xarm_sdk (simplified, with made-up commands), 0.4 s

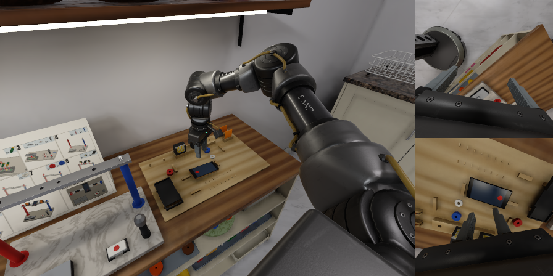R 582 -390 100, 0 1 -100, -40 92 1, 38. L 354 411 235, 0 0 -100, 89 46 0, 110. Base. Head -38 38. Camera 118 -54 624, 61 -49 -62, -62 -78 0
right.set_servo_cartesian([582.4, -389.7, 100.3, 179.6, 0.1, -156.2])
right.set_gripper_position(292)
left.set_servo_cartesian([354.2, 411.1, 234.8, -179.9, 0.0, 117.1])
left.set_gripper_position(850)
base.move(0.0, 0.0, 0.0)
head.move(-38.4, 38.3)

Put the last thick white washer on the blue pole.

right.set_servo_cartesian([599.4, -459.8, 50.0, 179.8, 0.2, -156.3])
left.set_servo_cartesian([354.2, 411.2, 234.7, -179.9, 0.0, 117.1])
